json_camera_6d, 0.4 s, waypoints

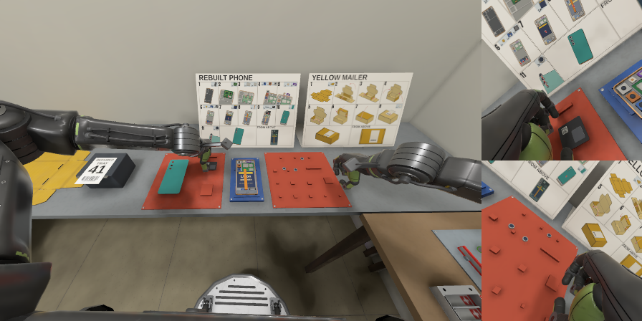R 320 63 525, 0 69 72, -1 -72 69, 10, tips 17 30 106, 18 65 107, 6 43 75, -10 40 66, -21 39 59. L -124 6 618, 0 68 74, 1 74 -68, 30, tips 16 -16 107, 16 -78 107, 6 -44 74, -10 -40 66, -22 -39 60. Base. Camera 487, 0 -69 -73
{"right": {"position": [0.320, 0.063, 0.525], "rotation": [-1.000, 0.010, -0.009, -0.014, -0.724, 0.690], "gripper": 0.010, "thumb": [0.017, 0.030, 0.106], "index": [0.018, 0.065, 0.107], "middle": [0.006, 0.043, 0.075], "ring": [-0.010, 0.040, 0.066], "little": [-0.021, 0.039, 0.059]}, "left": {"position": [-0.124, 0.006, 0.618], "rotation": [1.000, -0.009, 0.007, 0.011, 0.738, -0.675], "gripper": 0.030, "thumb": [0.016, -0.016, 0.107], "index": [0.016, -0.078, 0.107], "middle": [0.006, -0.044, 0.074], "ring": [-0.010, -0.040, 0.066], "little": [-0.022, -0.039, 0.060]}, "base": [0.000, 0.000, 0.000]}

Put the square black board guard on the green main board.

{"right": {"position": [0.320, 0.063, 0.525], "rotation": [-1.000, 0.011, -0.009, -0.014, -0.724, 0.689], "gripper": 0.010, "thumb": [0.017, 0.029, 0.106], "index": [0.018, 0.065, 0.107], "middle": [0.006, 0.044, 0.075], "ring": [-0.010, 0.040, 0.065], "little": [-0.021, 0.039, 0.059]}, "left": {"position": [-0.124, 0.026, 0.645], "rotation": [0.999, 0.025, -0.023, -0.034, 0.741, -0.671], "gripper": 0.030, "thumb": [0.015, -0.015, 0.107], "index": [0.016, -0.078, 0.107], "middle": [0.006, -0.044, 0.074], "ring": [-0.010, -0.041, 0.065], "little": [-0.022, -0.039, 0.060]}, "base": [0.000, 0.000, 0.000]}
